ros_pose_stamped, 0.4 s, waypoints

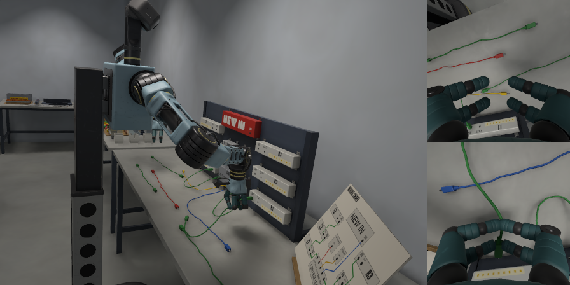R 391 -304 85, 3 -1 -100, 18 98 0, 0, tips 19 -3 108, 19 7 109, -19 11 108, -19 -11 108. L 284 406 173, 2 -1 -100, 29 96 0, 24, tips 19 20 109, 19 -20 109, -19 -20 109, -19 20 109. Base. Camera -184 -1214 589, 44 87 -22, 90 -43 9
right_pose: {position: {x: 0.3914, y: -0.3035, z: 0.0854}, orientation: {x: 0.090, y: 0.996, z: -0.003, w: 0.015}}
right_gripper: {position: 0.0000}
right_thumb: {thumb_x: 0.0186, thumb_y: -0.0029, thumb_z: 0.1081}
right_index: {index_x: 0.0186, index_y: 0.0070, index_z: 0.1085}
right_middle: {middle_x: -0.0186, middle_y: 0.0108, middle_z: 0.1083}
right_ring: {ring_x: -0.0186, ring_y: -0.0112, ring_z: 0.1082}
left_pose: {position: {x: 0.2839, y: 0.4063, z: 0.1727}, orientation: {x: 0.146, y: 0.989, z: -0.004, w: 0.012}}
left_gripper: {position: 0.0244}
left_thumb: {thumb_x: 0.0186, thumb_y: 0.0202, thumb_z: 0.1090}
left_index: {index_x: 0.0186, index_y: -0.0204, index_z: 0.1088}
left_middle: {middle_x: -0.0186, middle_y: -0.0204, middle_z: 0.1089}
left_ring: {ring_x: -0.0186, ring_y: 0.0204, ring_z: 0.1090}
base: {forward: 0.0000, left: 0.0000, turn_left: 0.000}

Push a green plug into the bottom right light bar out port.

right_pose: {position: {x: 0.4685, y: -0.2408, z: 0.0702}, orientation: {x: 0.000, y: 1.000, z: 0.001, w: 0.021}}
right_thumb: {thumb_x: 0.0186, thumb_y: 0.0109, thumb_z: 0.0944}
right_index: {index_x: 0.0186, index_y: -0.0143, index_z: 0.0848}
right_middle: {middle_x: -0.0186, middle_y: -0.0099, middle_z: 0.0874}
right_ring: {ring_x: -0.0186, ring_y: 0.0105, ring_z: 0.0865}
left_pose: {position: {x: 0.2840, y: 0.4065, z: 0.1724}, orientation: {x: 0.146, y: 0.989, z: -0.005, w: 0.012}}
left_gripper: {position: 0.0242}
left_thumb: {thumb_x: 0.0186, thumb_y: 0.0200, thumb_z: 0.1090}
left_index: {index_x: 0.0186, index_y: -0.0206, index_z: 0.1090}
left_middle: {middle_x: -0.0186, middle_y: -0.0210, middle_z: 0.1091}
left_ring: {ring_x: -0.0186, ring_y: 0.0210, ring_z: 0.1089}
base: {forward: 0.0002, left: 0.0000, turn_left: 0.000}
